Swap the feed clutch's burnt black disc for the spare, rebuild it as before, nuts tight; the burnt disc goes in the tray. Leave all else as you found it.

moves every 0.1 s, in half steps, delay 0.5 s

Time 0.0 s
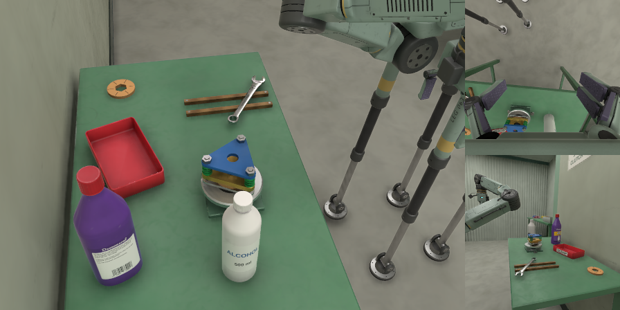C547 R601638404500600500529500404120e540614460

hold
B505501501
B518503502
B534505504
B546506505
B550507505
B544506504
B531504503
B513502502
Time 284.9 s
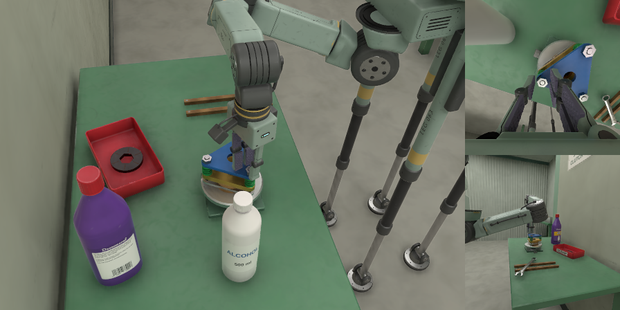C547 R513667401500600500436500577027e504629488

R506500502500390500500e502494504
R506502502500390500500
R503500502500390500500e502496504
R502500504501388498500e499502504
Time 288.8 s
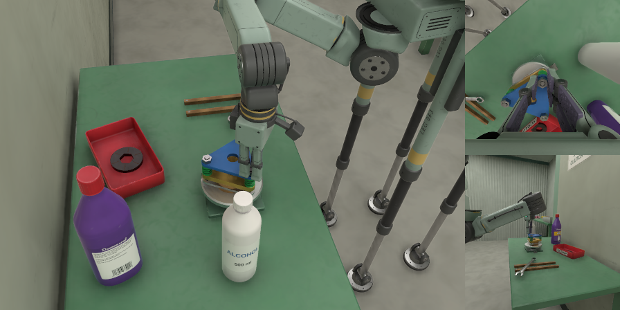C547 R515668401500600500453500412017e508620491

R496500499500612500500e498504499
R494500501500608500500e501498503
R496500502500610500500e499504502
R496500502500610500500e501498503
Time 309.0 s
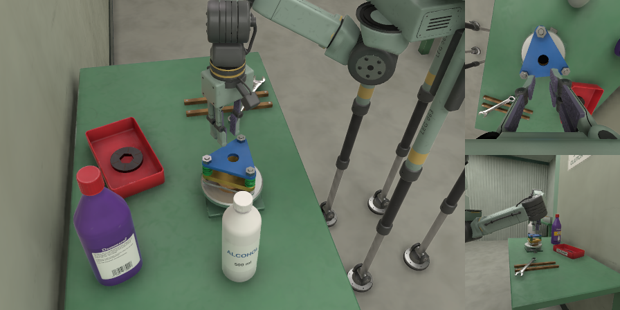C547 R502659419500600500423500436027e509625505

R517512514500410500500e504504515
R514518512500426500500e498516511
R512520508500446500500e499512509
R505524503500472500500e505498511
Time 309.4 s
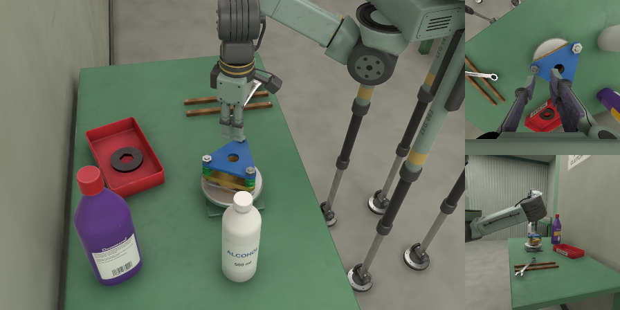C547 R506660422500600500479500402027e510625509

R502526501e508492510
R499522502500498500500e504496505
R500514500
hold
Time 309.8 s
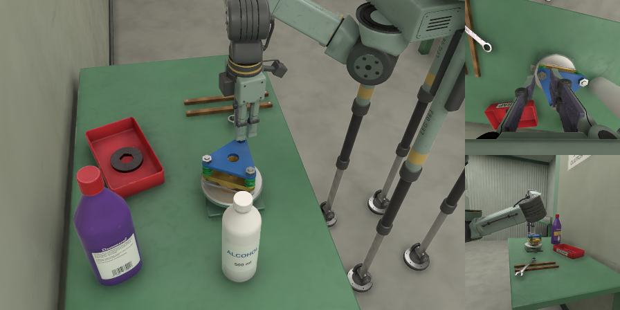C547 R510663425500600500541500409027e510627512

R500502500
hold
hold
R500500500501506498473
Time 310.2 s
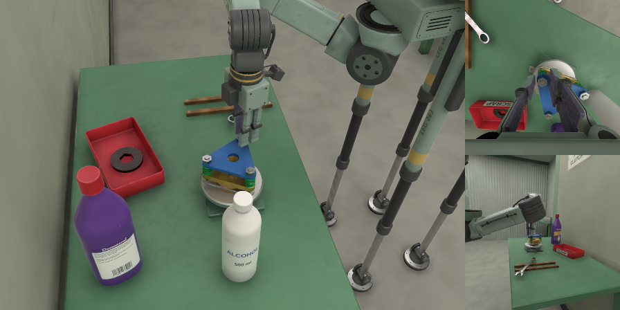C547 R511668426500600500552500415027e511626514

R500500500501514498500
R501500498500534500500
R501500498499554502500
R501500496500580500500
R501498496500598500500e513472499
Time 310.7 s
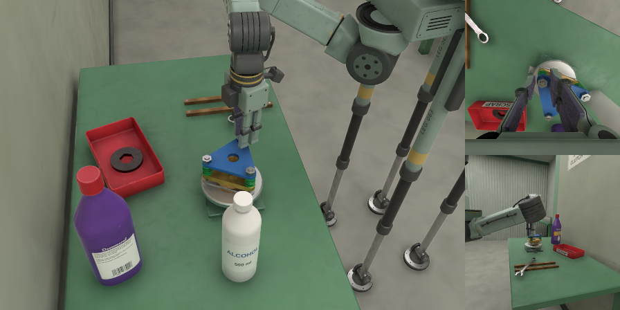C547 R511668426500600500552500414027e511627514

R499498494500610500500e509478497
R499498494500610500500e499498494
R498498496500612500500e499498494
R496498495500608500500e496502495
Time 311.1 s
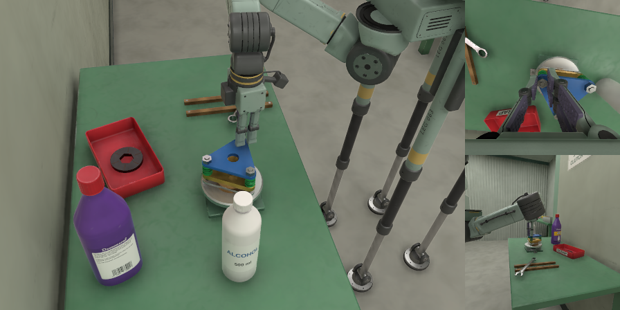C547 R511668425500600500525500403017e512624514

R498498496500594500500e501496496
R497498498500576500500e493512495
R498498499500544500500
hold
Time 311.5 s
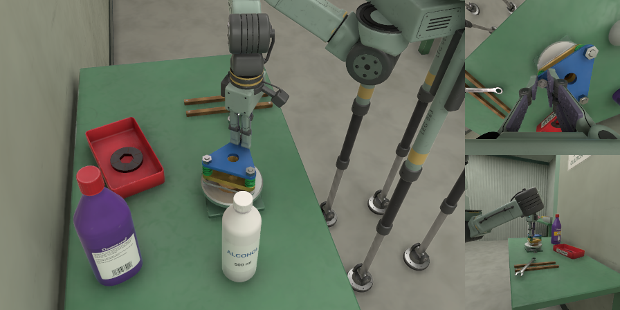C547 R511668424500600500450500414017e514620514

hold
hold
R498498499500546500500e506486499
R496498499500588500500e502492497
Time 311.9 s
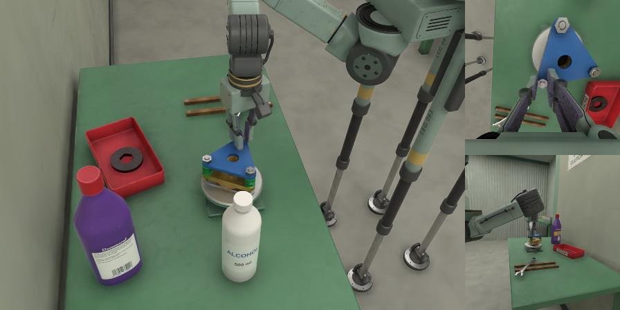C547 R510669424500600500409500458017e513621513

R494500498500602500500e503492499
R496500499500590500500e497508498
R497498501500558500500e494512498
R498498499500524500500
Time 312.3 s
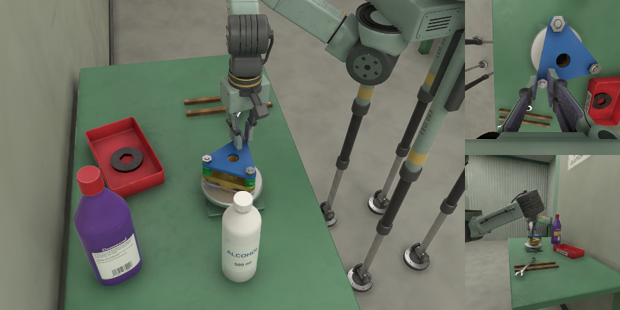C547 R510669424500600500407500463017e513621513

hold
hold
R497498501500548500500
R496500502500590500500e508488503
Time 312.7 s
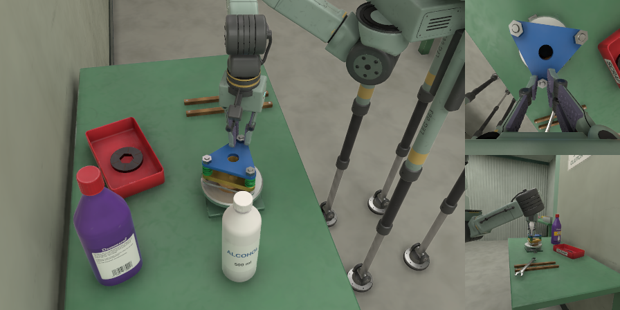C547 R509669424500600500404500528017e513620513

R496500502500604500500e505492503
R496500502500594500500e497508501
R498500503500562500500e496510499
hold
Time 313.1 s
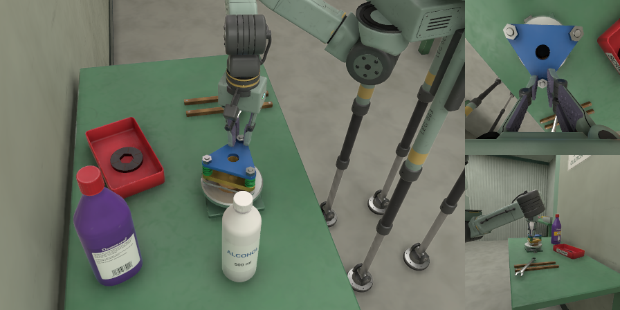C547 R509669424500600500406500534017e513622513

R500500500
hold
R500500500500504500516
R500498500
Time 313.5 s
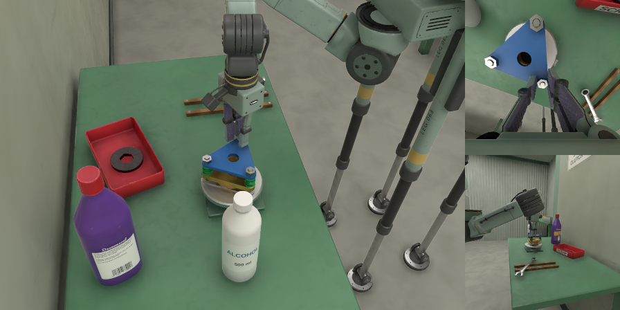C547 R508669424500600500447500585019e514620514

hold
R500496500
R500494500
R500486500
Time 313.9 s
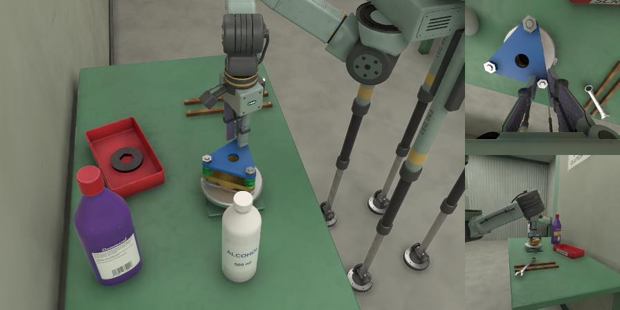C547 R508669424500600500450500587019e513622514

R501476506500502500500
R504466527500516500500
R507466553500536500500
R511478580500558500500
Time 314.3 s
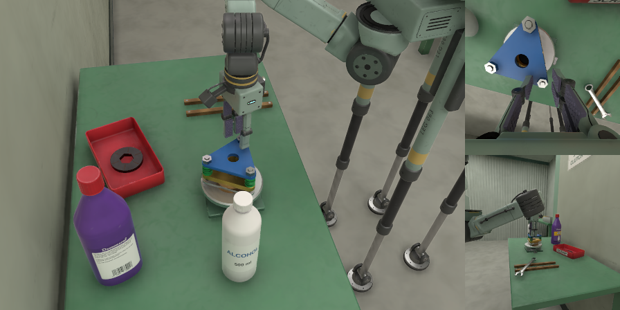C547 R508668424500600500452500588035e513621514

R514494597501574498500e561490588
R515506602501582498500e554518591
R515512602501584498500e563520589
R513518601500586500500e580506584
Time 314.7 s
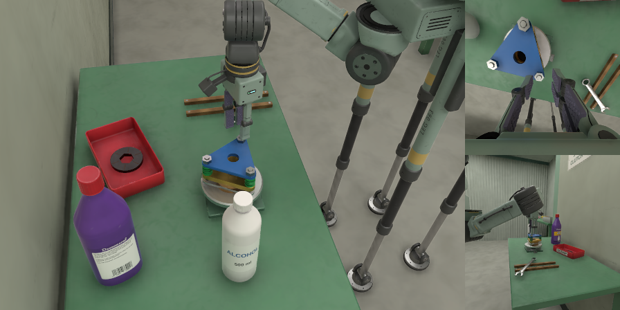C547 R509662428500600500459500591035e515619515

R514522604503586499500e594498582
R515526602501586498500
R513530601501586498500
R513536598501586498500
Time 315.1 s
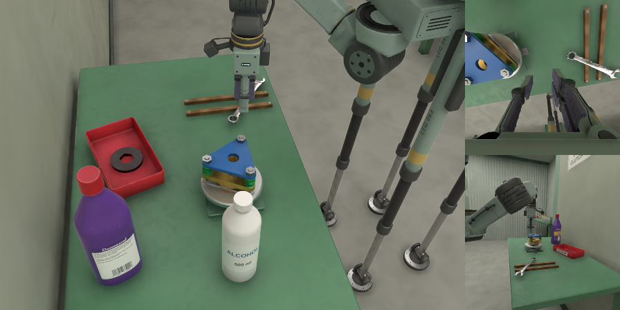C547 R512661448500600499511501599035e527617533

R512540596503584499500e601510550
R513546591502582501500e582540547
R512552586500582500500e579542540
R510564577501586498500e578522527
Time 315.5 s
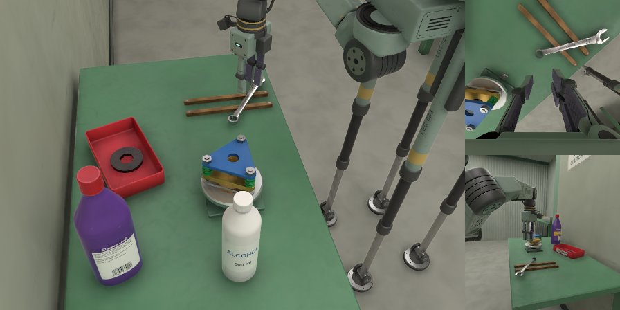C547 R514666469500600499568501574035e546619551

R509568564501584498500e570504514
R506560541503568499500e544498506
R502546521502550501500
R501526506500526500500
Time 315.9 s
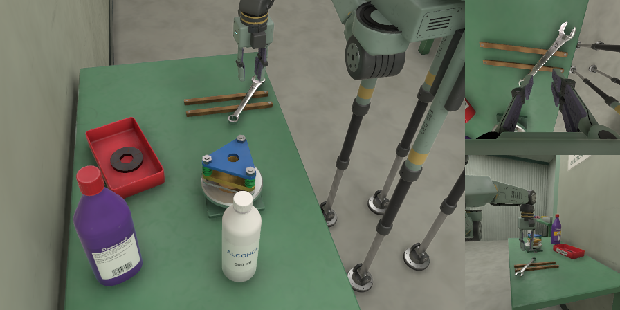C547 R517675489499600499598501522035e567622562

R500508500500508500500
R500500500
hold
hold
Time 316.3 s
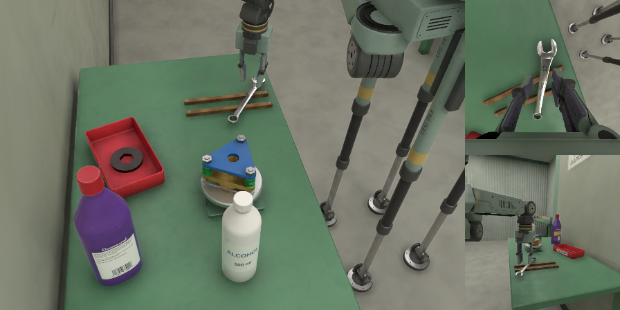C547 R519688501500600500595500468035e581625566

hold
hold
hold
hold
R500510493500502500500
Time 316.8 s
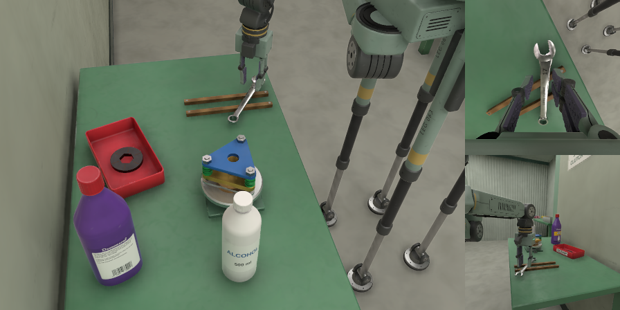C547 R519690501500600500592500461035e582625566

R499518487500504500500
R500520490
R499516497
R500512500
R500510500
R500506500
hold
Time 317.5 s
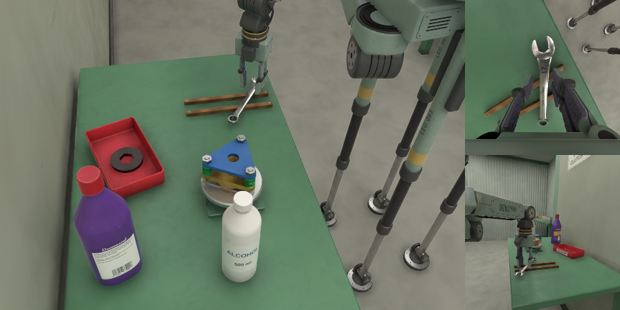C547 R519693499500600500592500460035e580625566

hold
R500500500500500500465
hold
hold
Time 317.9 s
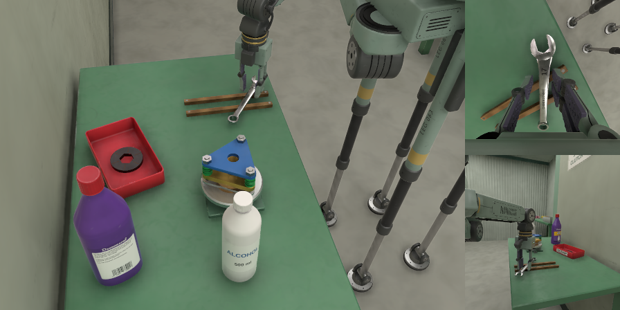C547 R519695499500600500591500460035e579626566

hold
hold
hold
hold
hold
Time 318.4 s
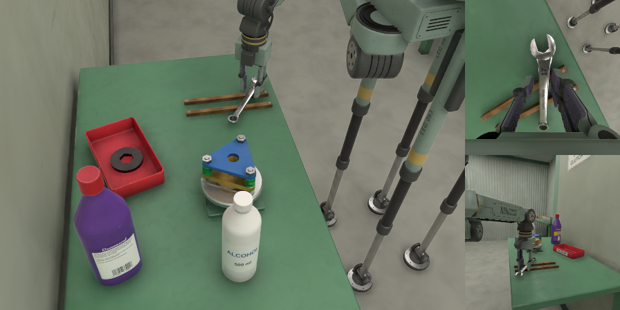C547 R518695499500600500592500460029e579626566

hold
R500494500
R500486500500498500500
R498470496500488500500
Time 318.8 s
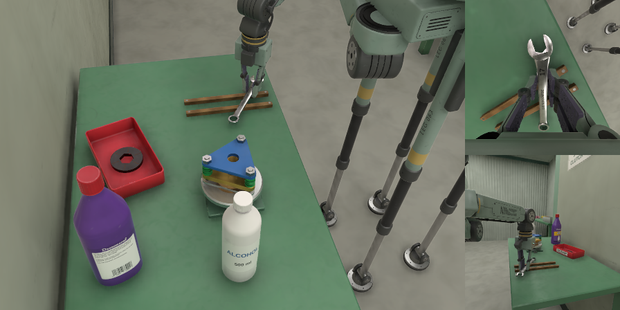C547 R518695499500600500592500460019e579626566

R495458489500472500500
R490454483500454500500
R486456478500440500500
R483460471500434500500
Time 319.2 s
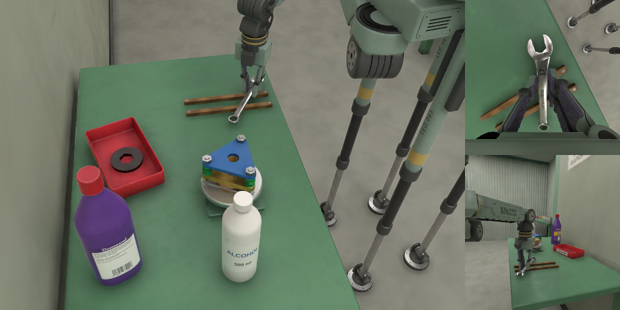C547 R518695499500600500592500460019e579626566

R483464469500434500500e446516494
R481468468500434500500
R479470464500434500500
R478472461500434500500
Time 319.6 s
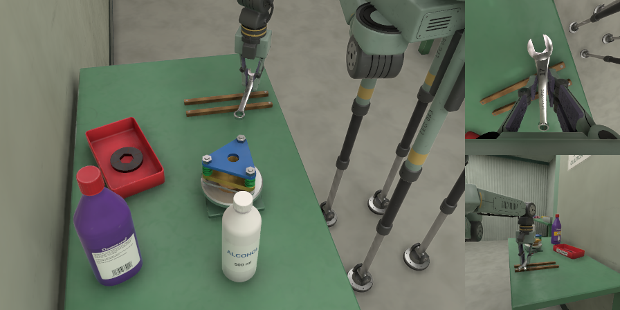C547 R517687497500600500597500477019e577625565

R477472460500432500500
R476476461500434500500
R476478461498434499500
R477480460497434501500
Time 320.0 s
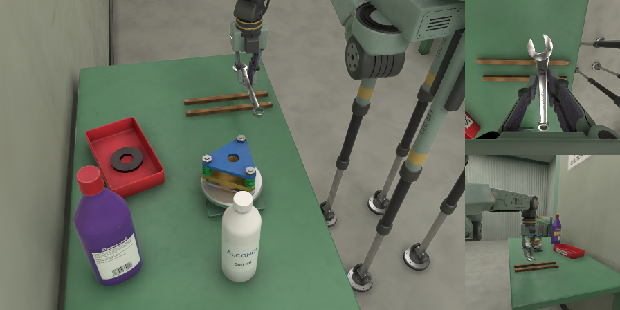C547 R514680491500600500597500525019e567627564

R477480460499434502500e453498473
R477482460500434500500e461480468
R476482457500434500500
R476482457499434502500
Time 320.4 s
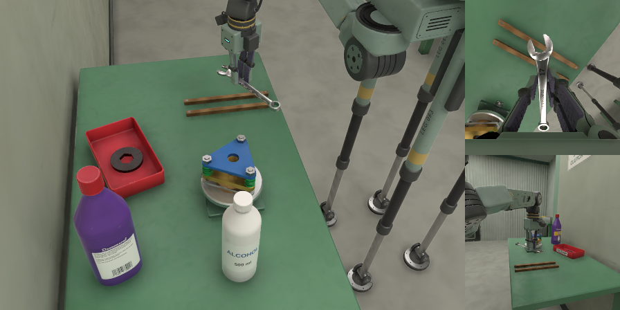C547 R509674483500600501574499568019e554628559

R475482459499432502500
R475486459500434500500e464484463
R476486457500434500500e467480463
R476486457500434500500
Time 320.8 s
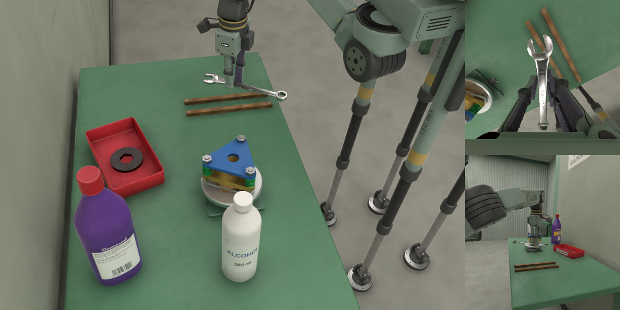C547 R504670474500600500533500594019e543628553

R475486459500434500500
R473488457500434500500e463496458
R475488456499432502500e474482460
R475490456499432502500e472490459
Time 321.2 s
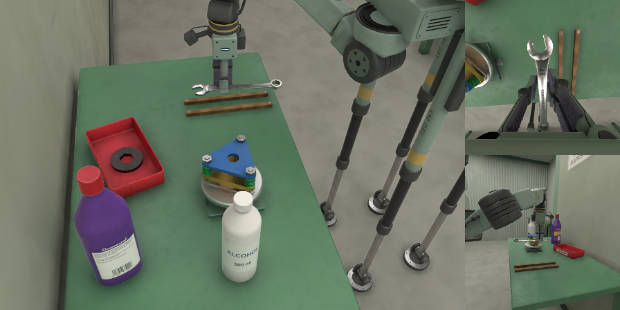C547 R499667465500600500485500599019e534627546

R475490456500434500500
R475492456500434500500
R475492456500434500500e476490457
R475492456500434500500e481484458
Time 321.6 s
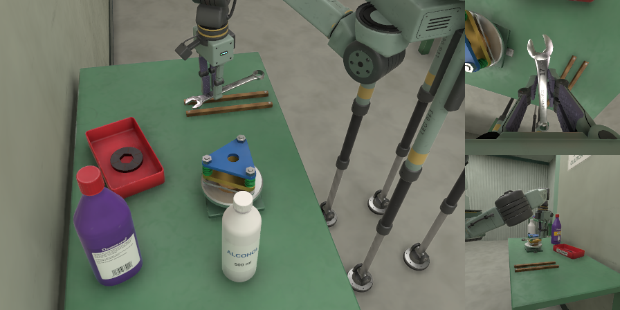C547 R493664457500600500441500581019e525627537

R476492457499434502500e476498457
R475496456499434502500e472514456
R475498456500432500500e474510453
R475498456500434500500e484488455
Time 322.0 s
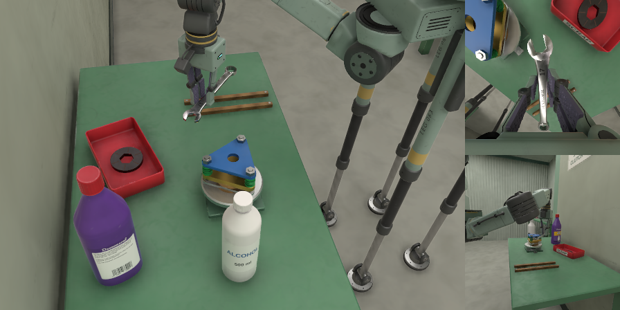C547 R488662447500600500410500544019e519627528

R475500456500434500500e486488457
R475502456499434502500e483502457
R475508459499436502500
R477518463500446500500
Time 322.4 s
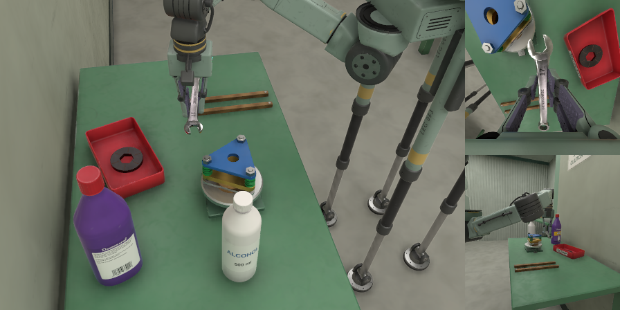C547 R483661438500600500400500496019e513626519

R483526469500462500500
R489532480500478500500
R497530493
R500518500
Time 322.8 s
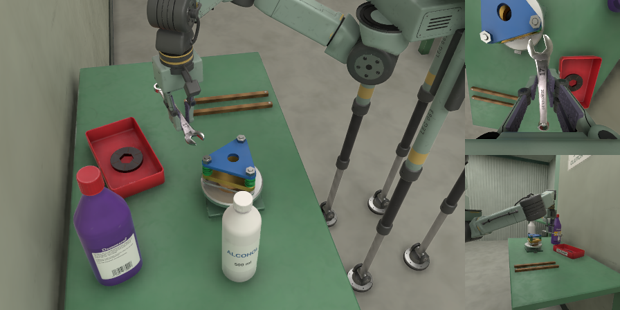C547 R477661429500600500413500450019e510625509

hold
hold
hold
hold
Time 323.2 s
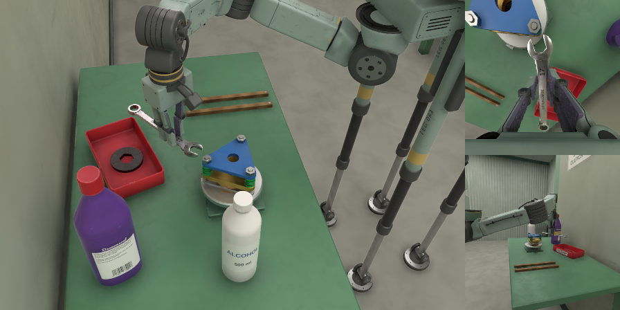C547 R473666422500600500432501427019e506629502

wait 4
R502500497499498502500
R505500493499496502500
R508500491500496500500
R512500493
R513500495
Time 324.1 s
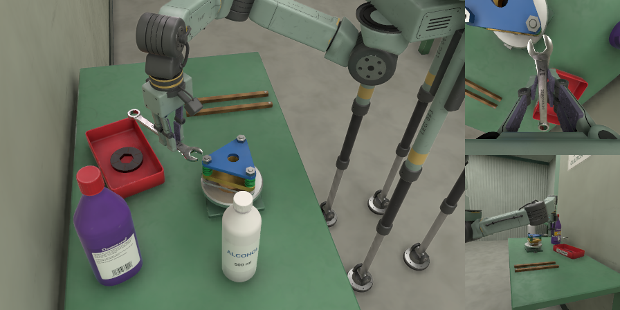C547 R473668422500600500432500427019e506631503

R511498495
hold
hold
hold
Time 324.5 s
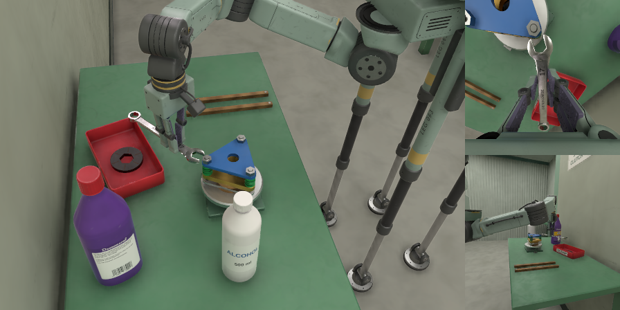C547 R475668421500600500434500425019e506631502

R507498497
R511498495
R512500493
R512500496500502500500
